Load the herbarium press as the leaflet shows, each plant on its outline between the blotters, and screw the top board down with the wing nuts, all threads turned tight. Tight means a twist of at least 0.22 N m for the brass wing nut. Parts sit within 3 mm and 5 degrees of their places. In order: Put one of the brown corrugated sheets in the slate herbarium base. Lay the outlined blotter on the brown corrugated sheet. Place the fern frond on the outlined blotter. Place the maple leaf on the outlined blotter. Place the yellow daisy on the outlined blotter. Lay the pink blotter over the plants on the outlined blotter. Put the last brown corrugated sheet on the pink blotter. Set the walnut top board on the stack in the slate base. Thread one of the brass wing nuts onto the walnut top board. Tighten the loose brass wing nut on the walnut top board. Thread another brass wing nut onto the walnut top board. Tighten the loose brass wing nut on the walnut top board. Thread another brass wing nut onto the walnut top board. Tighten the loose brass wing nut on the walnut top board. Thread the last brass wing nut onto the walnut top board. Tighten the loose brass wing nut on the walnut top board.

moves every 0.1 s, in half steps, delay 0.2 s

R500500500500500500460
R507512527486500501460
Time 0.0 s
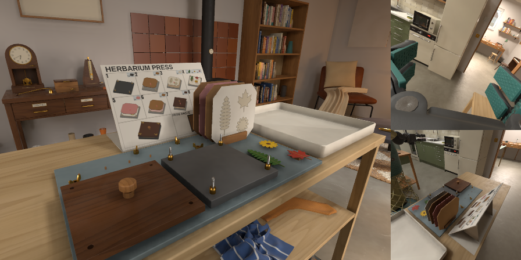C520 R547466286433507426425492566112e675403383

R518528569461500501460
R525540601450500502500
R527546611451502504500
R526544603460504507460
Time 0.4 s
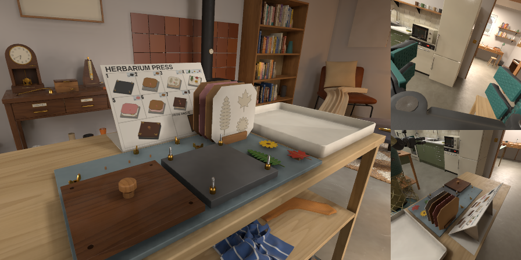C520 R549469295433493426426504567111e677412391

R525544598467506509460e543592548
R526542603473508510464e543578535
R525544608477508509500
R525544605484508509500
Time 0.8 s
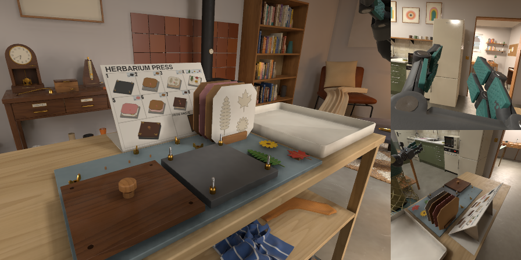C520 R555479319432469434427520566045e686435405

R523544602490510510500
R525544601493510510500
R526544603497508510500
R525546605500508507500
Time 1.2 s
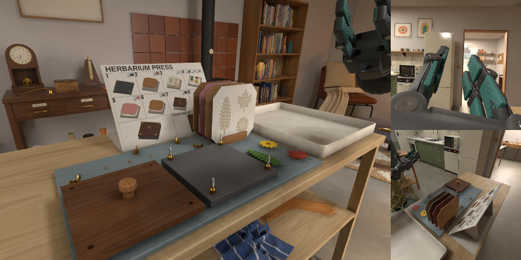C520 R561489342430457443430522568034e696449410

R524544604505508506500
R523544602508508507500
R525544601509508506500
R525544601511508502500e522510499
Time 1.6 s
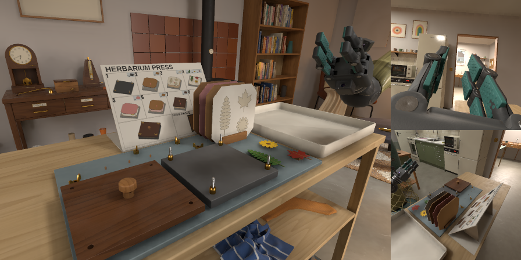C520 R567499366429454446433517573034e706458412

R524544604513506501500
R523544602514506499500
R523546602515506497500
R525544601516504495500
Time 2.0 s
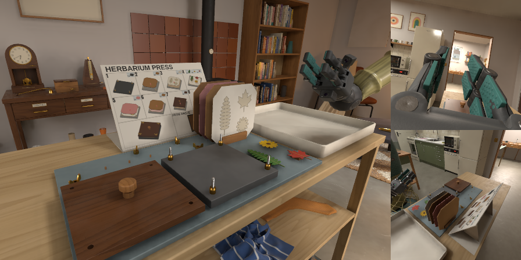C520 R573509388428457446437509577034e710461412

R525544601518504494500
R522544601517504493500
R522544601516504491500
R515544598516504488500
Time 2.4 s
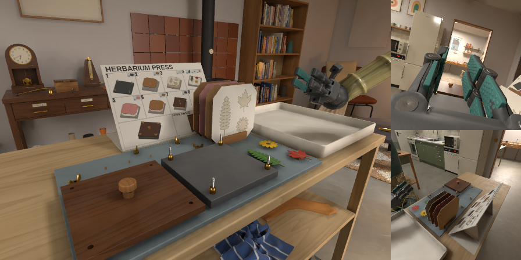C520 R578519411424467443440501580034e711463412

R504544594515502487500
R490546592515502487500
R476550589512502486500
R461554586509502486500
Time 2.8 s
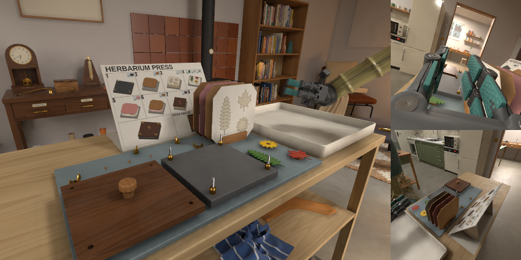C520 R581530433421481441441497580034e705465413

R445554580509502486500
R431554575508504484500
R428554571505506484500
R445540550
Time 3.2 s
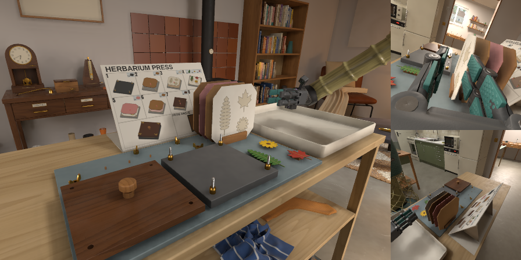C520 R573542452420494441441498580034e686471415

R473518520502504496500
R492500503
R498494497500502500500
hold
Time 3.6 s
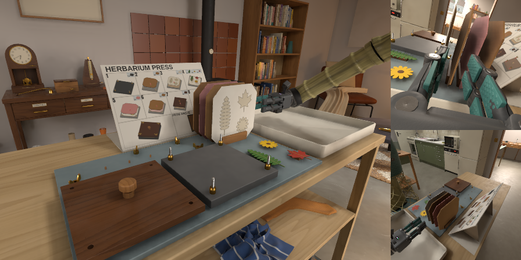C520 R564549461418500442442500582034e671481415

hold
hold
hold
R500496497
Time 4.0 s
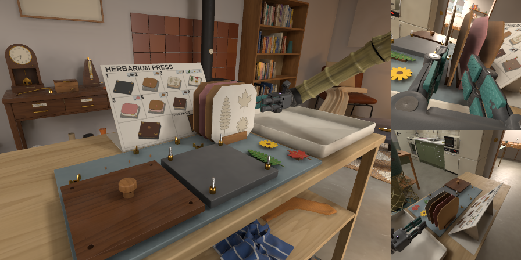C520 R563549461418500442442500582034e671481415

hold
R500498500
hold
hold
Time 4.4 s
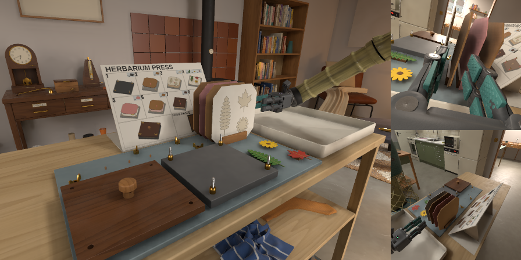C520 R564549461418500442442500582034e671480415

R479496488500500500486
R459494481501500502500
R453496477
R459498478
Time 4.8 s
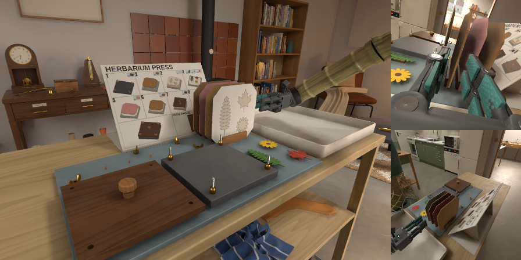C520 R561548460418500442442500582022e670480415

R467496479
R473498480
R482498486
hold
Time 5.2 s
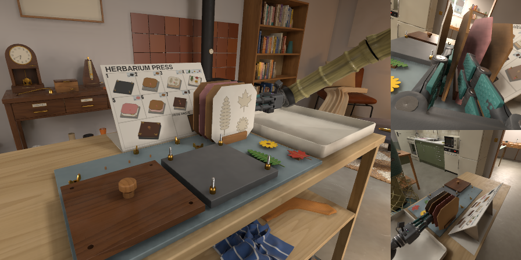C520 R553548456418500442442499582020e665480414

hold
hold
R500500500500500500480
hold
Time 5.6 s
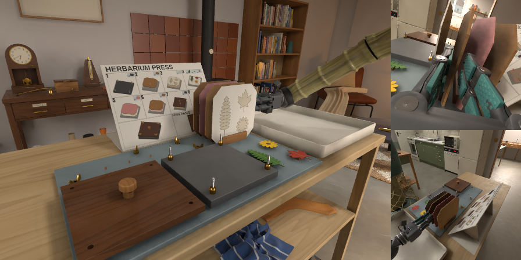C520 R551548454418499442442499582020e664480414

R499498498
hold
hold
hold
R500480497
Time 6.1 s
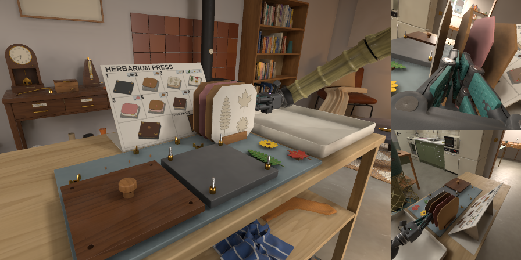C520 R551548455418499442442500582003e664480414

R500450497
R502418499
R499398498
R499388498e522430493
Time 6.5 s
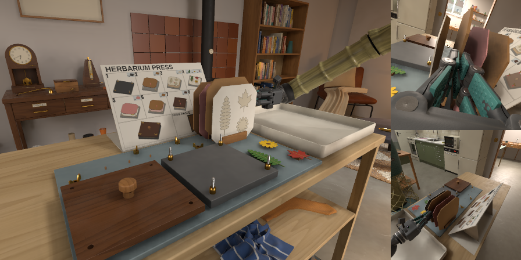C520 R551541455418499443443500582003e666476414

R502390499e520430490
R502390499
R499388498
R499390498
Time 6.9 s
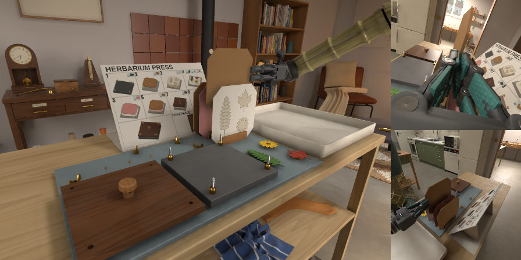C520 R551517455418500443443499582003e672461413

R499394498
R494414482489500495500
R484442455471500481500
R478472437459500471500
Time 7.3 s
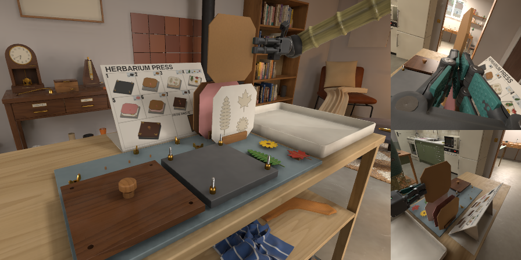C520 R551494454418500443443501582003e677448410

R478496429455498469500
R479512428453498470500
R480520433454500467500
R483530433457500465500
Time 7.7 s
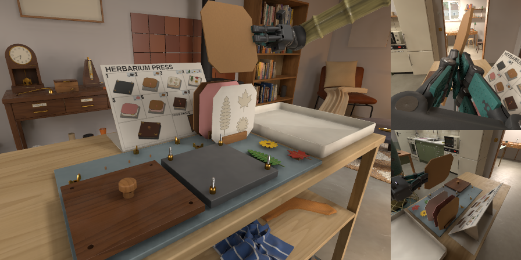C520 R547489440418499442446538575003e679438406

R484540427462500466500
R485554426467502465500
R488566429468504464500e475476486
R489570431470504465500e468480486
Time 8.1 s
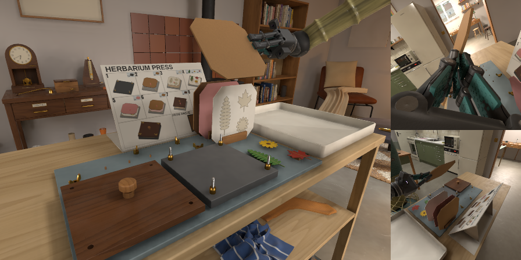C520 R543497425418502443461572558003e677433403

R489572431468504464500
R490574436470502463500
R489574444471502464500
R486578453475504469500
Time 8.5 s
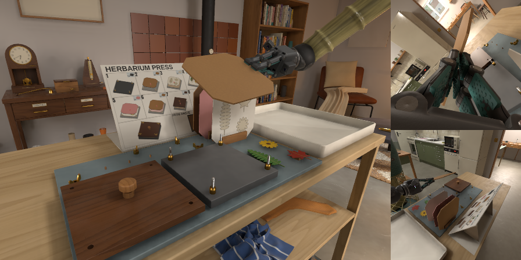C520 R541513410418511444486591538003e671429401

R484590465480506473500
R481596477482506476500
R479598485483504477500
R484576492490504483500
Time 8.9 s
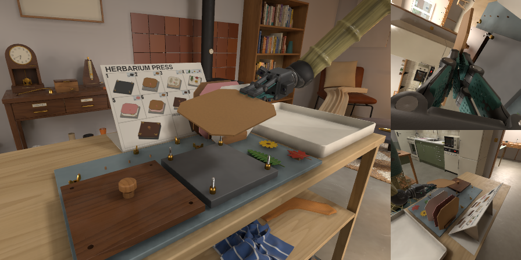C520 R537532401420519444509597521003e660431400

R492534496
hold
R502496499500500500500
hold
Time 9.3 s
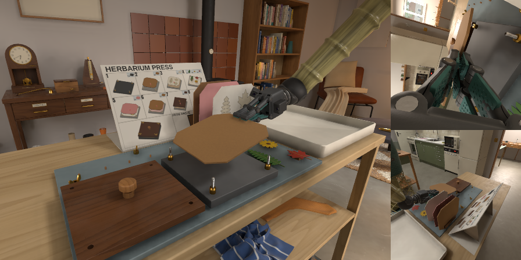C520 R535545400420523444518597514003e651439401

hold
hold
R500518490
R498538484e485522503
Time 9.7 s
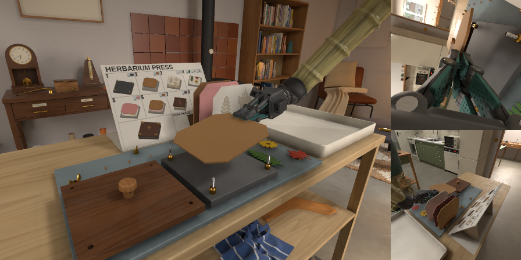C520 R535545400421523444519597514003e651439401

R496544488
R498538494
R500532497
R499532498
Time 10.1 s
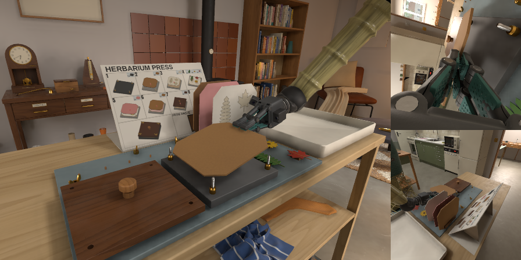C520 R534552397421523444519597514003e648443401

R495522496
R495512496
R498504497
hold
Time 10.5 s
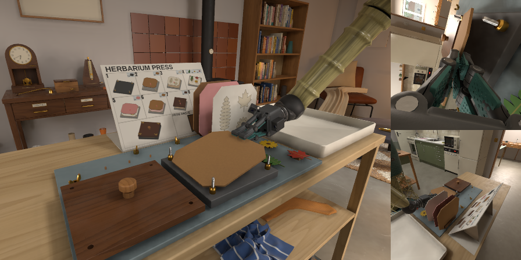C520 R534558397420523444518597514003e646448403

R499498498
hold
R500498500500500500524
hold
hold
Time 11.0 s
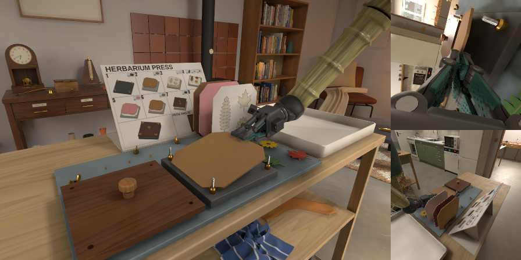C520 R533558397420523444519597514003e646448403

hold
R500500497500500497500
R500504497507500490500
R499508498515500479500
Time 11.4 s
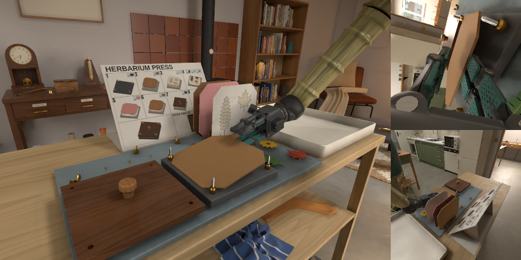C520 R533558397420523444519597514030e646448403

R499510498517500475500
R499508498518500474500
R500508500518500474500
R504506502518500477500
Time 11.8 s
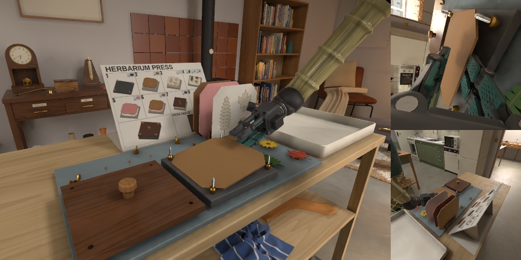C520 R534560397425540447533592523030e641441398

R517502510514500482500
R532496524511500492500
R548486539515492514500
R562478547522484533500e592510547
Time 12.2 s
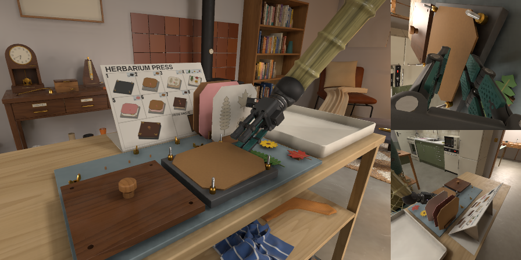C520 R536561399432557453546582533030e634431390

R565474551528482541500
R562472551529480543500
R561470549528480544500
R562472551528480544500
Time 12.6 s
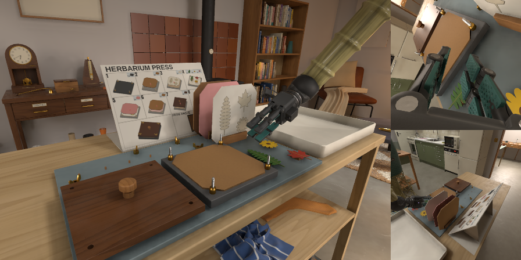C520 R549556409424547455521583552030e652432398

R566472553528480544500
R564472550526480543500
R556474549526480543500
R550478550526482543500
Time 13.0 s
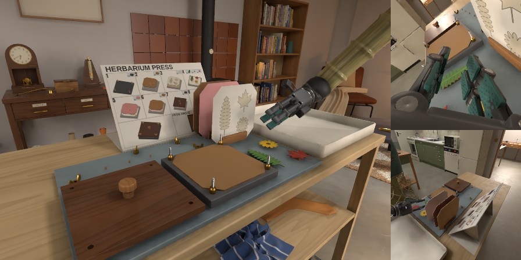C520 R563550421418531451485570570030e675440407

R539482556528482544500
R528488561529484543500
R507498574529490543500
R487504584531494542500
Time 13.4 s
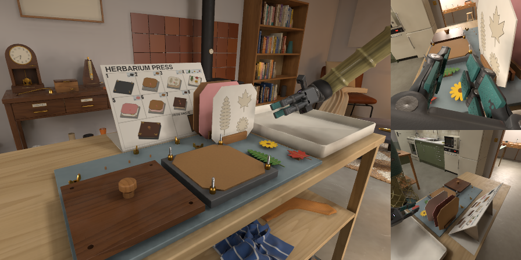C520 R573545433418515445455544578030e689452411

R472512590531496542500
R463516584528498539500e426586510
R474512549518500524500e442550503
R487502512
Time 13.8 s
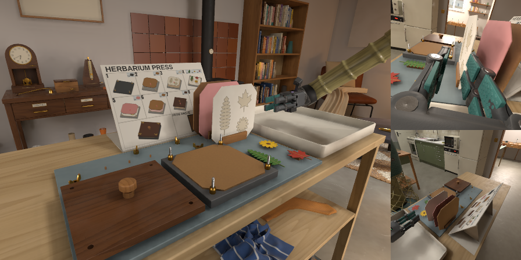C520 R571547452419502442442508581030e684469415

hold
hold
hold
R497500500
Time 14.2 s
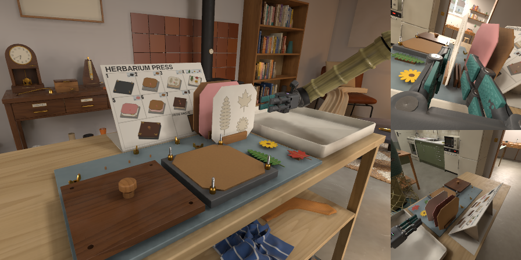C520 R569548456418500442442499582030e677475415

R497498500
R496498498
R495500496
hold
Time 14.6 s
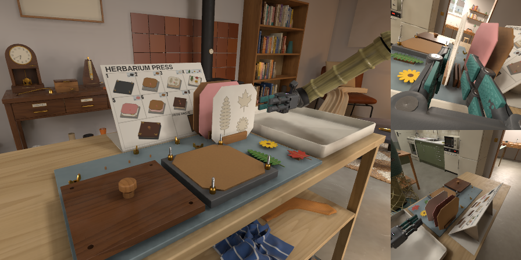C520 R568548456418500442442500582030e676475415

hold
hold
R482498486500500500490
R463500473
R456498468
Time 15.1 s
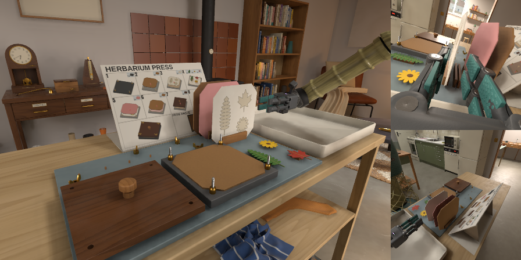C520 R568548456418500442442500582030e676476415

R460498470
R467498475
R470498480
R483498487
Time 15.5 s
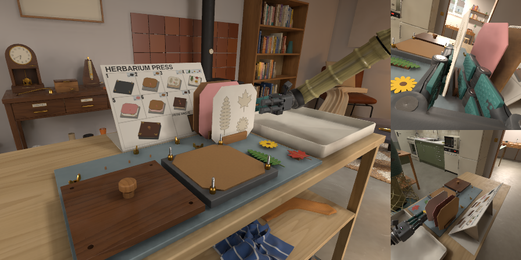C520 R559548450418499442442500582020e672474415

R494498495
hold
hold
hold
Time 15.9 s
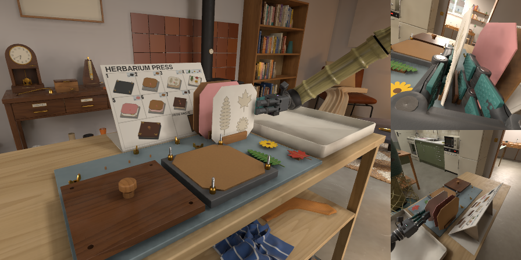C520 R556548447418499442442500582020e671474414

hold
R502498496
hold
R502498499
hold
